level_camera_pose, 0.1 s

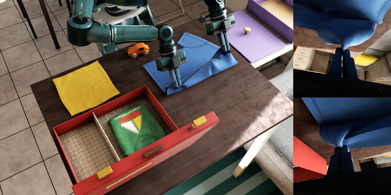R 122 851 691, 29 81 -50, 86 1 50, 3. L 326 792 831, 32 79 -53, 86 0 51, 5. Base. Camera 924, 0 81 59, 100 0 0
R531713423529581450586501550003 L582698458532579447586500551005 B500500500

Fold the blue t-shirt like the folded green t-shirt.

R529714425530580448587500550000 L579700463532577445586500551007
